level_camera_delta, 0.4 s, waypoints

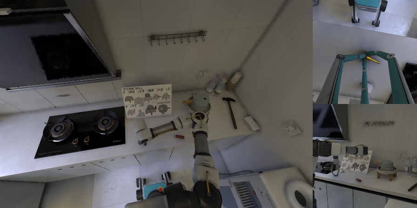R -102 1012 325, 1 100 0, -98 1 19, 7, tips 0 -2 198, 12 6 199, -12 6 199. Base. Camera 1024, 0 82 57, 100 0 0

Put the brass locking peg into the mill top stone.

R503476505503494500493t500506498i487495495m513495495 B500500500
